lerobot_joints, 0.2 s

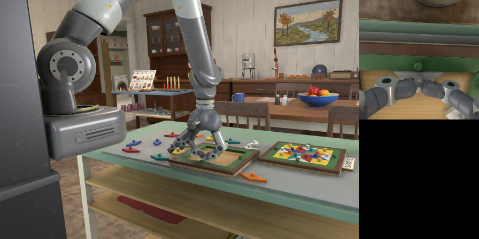R joints 27 33 13 126 -19 25 -105, 471 -97 41, 2 4 -100, -8 100 4, 4, tips 0 -15 158, 30 126 156, 0 12 160, -30 120 161. Torso joints 738. Base. Camera -268 -619 357, 75 64 -19, 64 -77 -4
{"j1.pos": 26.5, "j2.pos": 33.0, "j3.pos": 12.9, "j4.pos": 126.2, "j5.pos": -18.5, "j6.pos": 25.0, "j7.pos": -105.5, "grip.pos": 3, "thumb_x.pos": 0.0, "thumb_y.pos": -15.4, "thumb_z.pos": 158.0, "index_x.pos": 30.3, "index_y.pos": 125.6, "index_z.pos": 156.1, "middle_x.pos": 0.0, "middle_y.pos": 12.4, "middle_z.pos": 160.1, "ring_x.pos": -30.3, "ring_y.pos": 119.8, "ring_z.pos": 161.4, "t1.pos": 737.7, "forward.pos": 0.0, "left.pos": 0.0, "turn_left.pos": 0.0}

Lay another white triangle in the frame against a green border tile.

{"j1.pos": 26.5, "j2.pos": 33.3, "j3.pos": 12.7, "j4.pos": 126.4, "j5.pos": -18.5, "j6.pos": 24.5, "j7.pos": -105.3, "grip.pos": 0, "thumb_x.pos": 0.0, "thumb_y.pos": -11.0, "thumb_z.pos": 155.8, "index_x.pos": 30.3, "index_y.pos": 125.7, "index_z.pos": 156.2, "middle_x.pos": 0.0, "middle_y.pos": 5.0, "middle_z.pos": 156.3, "ring_x.pos": -30.3, "ring_y.pos": 121.6, "ring_z.pos": 159.5, "t1.pos": 737.8, "forward.pos": 0.2, "left.pos": 0.0, "turn_left.pos": 0.0}
